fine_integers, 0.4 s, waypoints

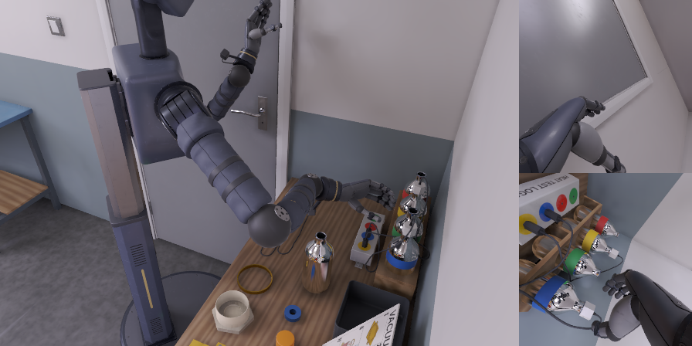R 553 -434 256, 41 -88 -23, 91 42 1, 56, tips 14 11 124, 21 82 125, 4 82 125, -13 83 121, -28 85 110. L 450 109 694, 69 -35 64, -2 -88 -47, 96, tips 15 12 123, 21 -106 124, 4 -106 125, -13 -107 122, -28 -104 102. Base. Camera -112 -1081 987, 33 75 -57, 92 -40 0
55268,-43390,25586,10190,15794,-7928,5622,1425,1122,12415,2053,8239,12500,363,8248,12548,-1266,8296,12134,-2809,8462,10957,45009,10881,69404,-10759,6738,-26940,9600,1504,1196,12309,2111,-10565,12424,398,-10618,12530,-1255,-10691,12154,-2815,-10437,10222,0,0,0

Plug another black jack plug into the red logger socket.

54781,-42435,25959,10185,15779,-7951,5695,1429,1131,12417,1992,8196,12504,315,8280,12562,-1260,8277,12133,-2884,8470,10936,45007,10891,69378,-10763,6745,-26936,9600,1502,1195,12310,2112,-10563,12425,398,-10616,12531,-1257,-10692,12153,-2816,-10435,10223,-7,0,-4
